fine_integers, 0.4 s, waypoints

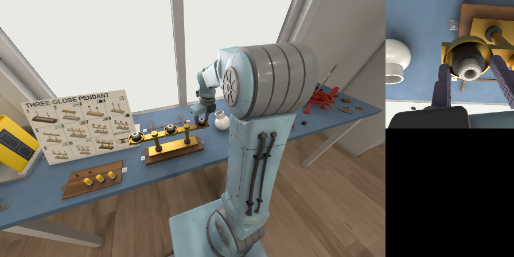R 461 -55 1033, 0 0 -100, -28 96 0, 49. Base. Camera 18 158 1429, 69 -23 -69, -32 -95 0
46091,-5506,103338,4399,-31060,9,4874,0,0,0

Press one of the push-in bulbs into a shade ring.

45742,-3500,107537,6220,-30746,1,4874,-1,-7,-2
